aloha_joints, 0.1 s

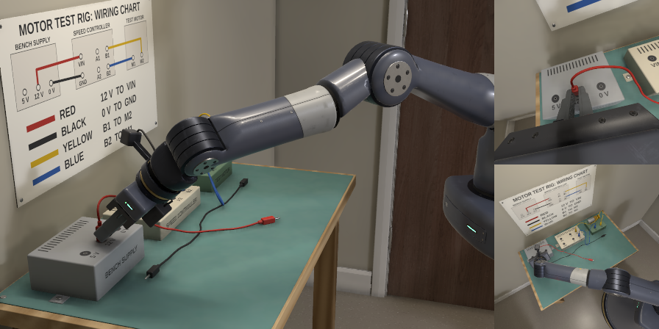R joints -21 79 18 -40 55 62, 839 180 82, 64 -31 -70, -43 -90 0, 11. Torso joints 462. Base. Camera 730 1176 524, -11 -94 -32, -99 12 -1
[-0.373, 1.382, 0.322, -0.694, 0.957, 1.087, 0.10, 0.462, 0.000, 0.000, 0.000]

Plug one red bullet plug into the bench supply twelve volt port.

[-0.373, 1.372, 0.334, -0.691, 0.956, 1.086, 0.00, 0.462, 0.000, 0.000, 0.000]
